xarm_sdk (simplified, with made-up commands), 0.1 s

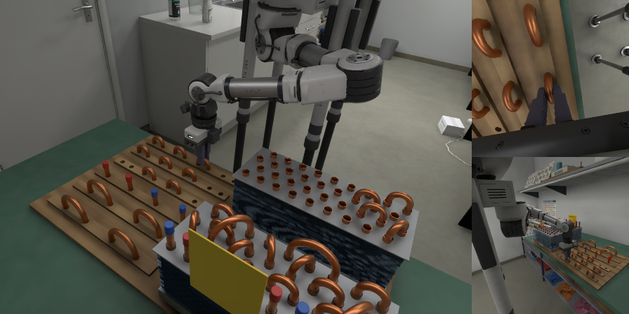R 548 -31 51, 0 0 -100, -100 -1 0, 12. Base. Camera 1113 415 596, -69 -41 -59, -55 83 7
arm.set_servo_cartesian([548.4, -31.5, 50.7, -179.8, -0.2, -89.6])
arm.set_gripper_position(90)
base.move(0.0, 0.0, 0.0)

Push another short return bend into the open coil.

arm.set_servo_cartesian([548.4, -31.5, 54.7, -179.8, -0.2, -89.6])
arm.set_gripper_position(0)
base.move(0.1, 0.0, 0.0)
